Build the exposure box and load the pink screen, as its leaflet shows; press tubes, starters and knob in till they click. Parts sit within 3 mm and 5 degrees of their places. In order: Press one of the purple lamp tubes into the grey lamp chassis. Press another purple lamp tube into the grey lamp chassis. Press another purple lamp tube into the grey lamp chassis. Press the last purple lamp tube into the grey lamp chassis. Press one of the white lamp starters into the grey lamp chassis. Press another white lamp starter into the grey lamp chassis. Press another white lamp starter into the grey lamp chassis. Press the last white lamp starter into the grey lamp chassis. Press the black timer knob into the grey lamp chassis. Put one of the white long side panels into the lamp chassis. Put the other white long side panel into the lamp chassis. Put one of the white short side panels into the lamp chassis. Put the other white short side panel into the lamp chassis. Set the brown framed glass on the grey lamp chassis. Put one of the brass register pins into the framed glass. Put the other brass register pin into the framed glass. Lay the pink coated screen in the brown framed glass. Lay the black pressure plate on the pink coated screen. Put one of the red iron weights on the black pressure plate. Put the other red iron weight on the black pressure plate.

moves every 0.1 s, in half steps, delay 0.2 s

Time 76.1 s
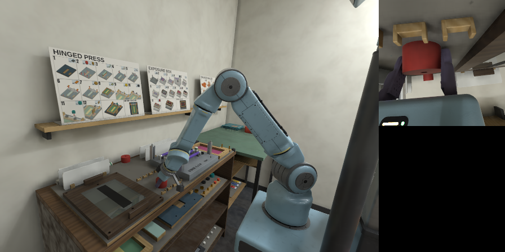C513 R471610421454587521458499409050e533497392

hold
hold
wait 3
R501496498
R503488495
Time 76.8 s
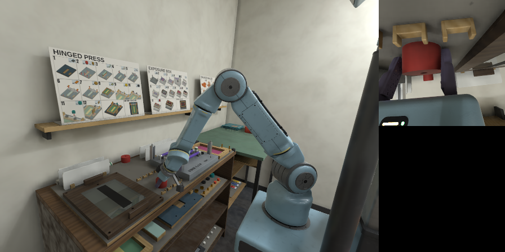C513 R471610421454587521458499409059e533497392

R507476492
R509464491
R511452492
R511446492
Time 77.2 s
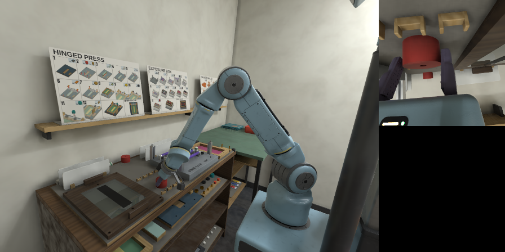C513 R472605420454587521458499409059e537494391

R508458493
R505474496
R501486498
hold
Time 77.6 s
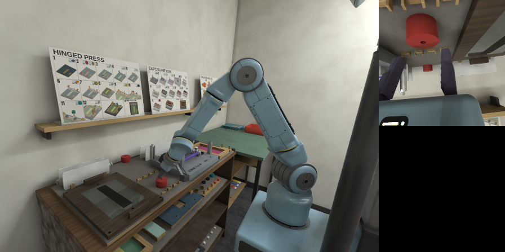C513 R474596419454587521458499409059e545488391

R498498499
hold
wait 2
B500503500
B500511500
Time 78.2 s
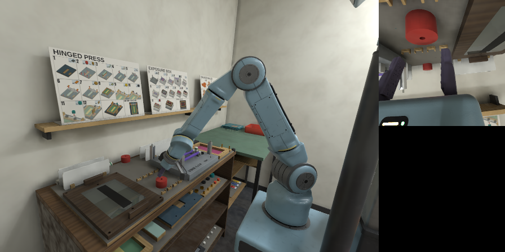C513 R474595418454587521458499409059e545488391

B500522500
B500534500
B501545500
B501552500
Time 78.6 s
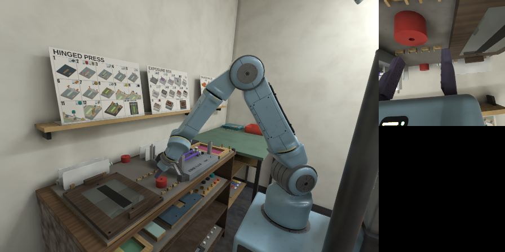C513 R469595411454587520458499409059e540488384

B500558500
B500561500
B501561500
B501560500
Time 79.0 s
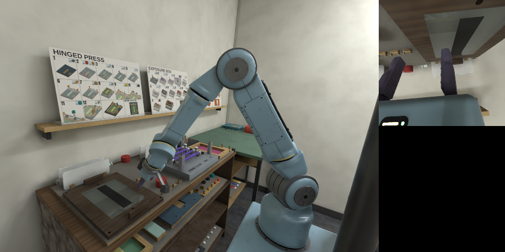C513 R455595391454587520458499409059e526488363

R501500503 B500557500
B500550500
B500542500
B500532500
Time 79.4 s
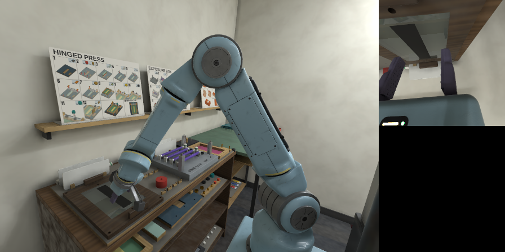C513 R441595370454587521458499409059e512488343

B501521501
B500509500
hold
hold
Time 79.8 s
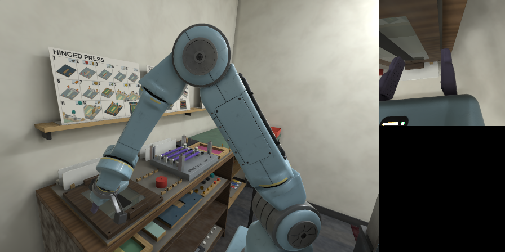C513 R435595362455587521458500409059e506488334

hold
hold
hold
hold
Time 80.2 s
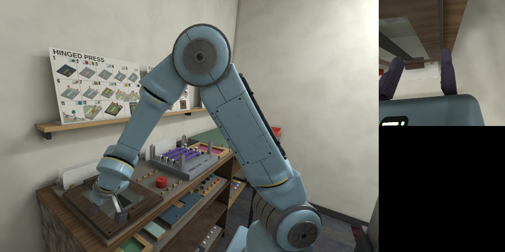C513 R435595362454587521458499409059e506488335

R496498516504494497500
R491498536507486495500
R483498564510476490500
R478496581515466485473
R474494596518462485500
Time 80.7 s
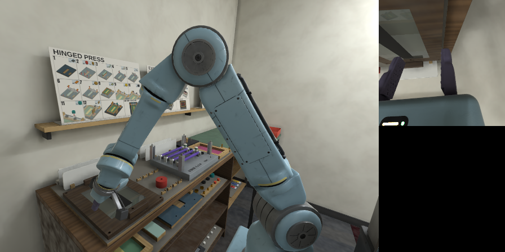C513 R434595367455587521465504406059e505488343

R474492596517462486500e497518588
R474492600517460486500e499524589
R472494604518458485500e500532594
R471494610519456483500
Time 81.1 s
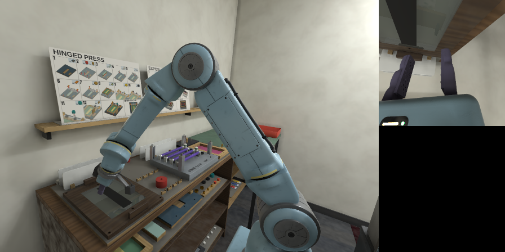C513 R428593388460589520494519402031e504493363

R470492611519454483500
R472492608518454485500
R472494608516454484500
R470494607516454484500
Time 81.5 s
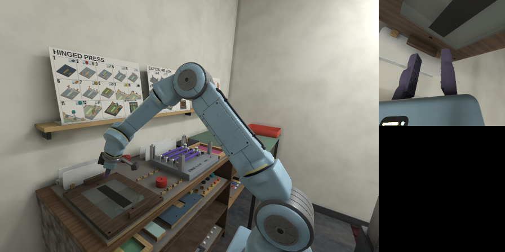C513 R421591412465591520530531410032e504502383

R469494609516454484500
R471496601515458485500
R471500589511464488500
R473500570509472491500e462566518
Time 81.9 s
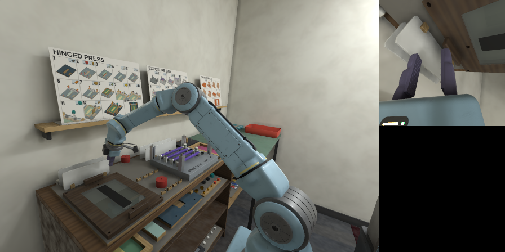C513 R414590436470593519562535430032e499518398

R478502547507482495500e468550505
R485500526504490497500
R494502515501496498500
R496500507
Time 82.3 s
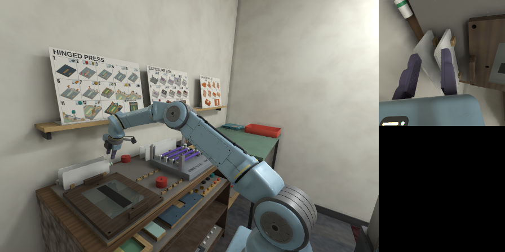C513 R409590449472594519576534445032e493530400

hold
hold
R496510503502498501500
R493524505
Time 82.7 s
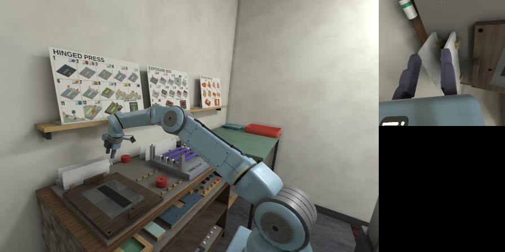C513 R408590450472594519577534445032e492532401

R491536509
R489540508
R489540508
R489538508
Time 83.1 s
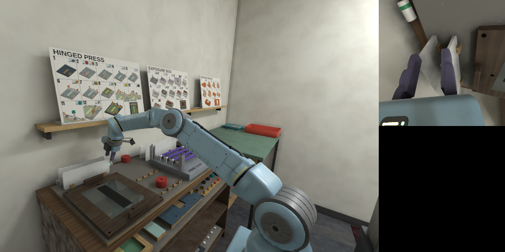C513 R407596452472594520577534446032e490537401

R492526507
R495514504
hold
hold
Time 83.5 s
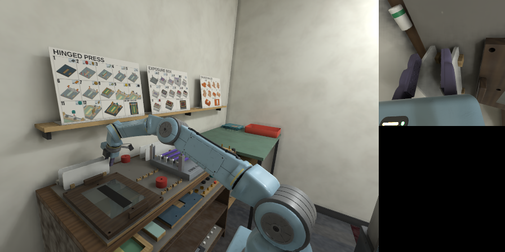C513 R404603453472594520577534446032e488543402

hold
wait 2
R497500496
R495500493
R491500488
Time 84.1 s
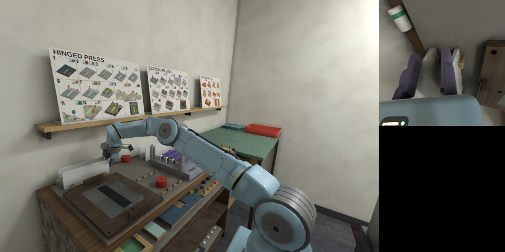C513 R404603453472594520577534446032e488543402

R487500482
R482500474
R478500469
R481500476
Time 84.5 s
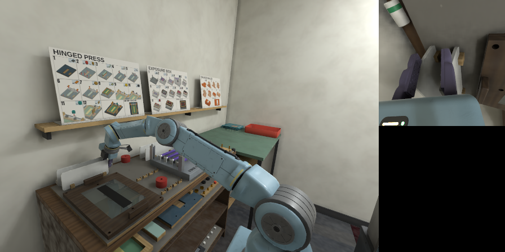C513 R402603450472594520577534446032e486543400

R487500482
hold
R497500496
hold
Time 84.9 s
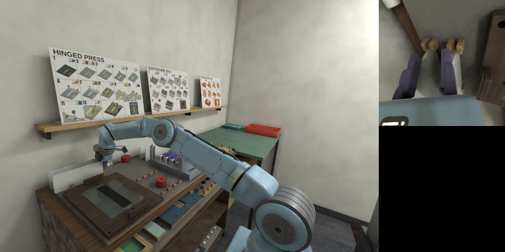C513 R399603445472594520577534446032e484543397

hold
R502496501
R506490501
R510476499
R514462496502498501500
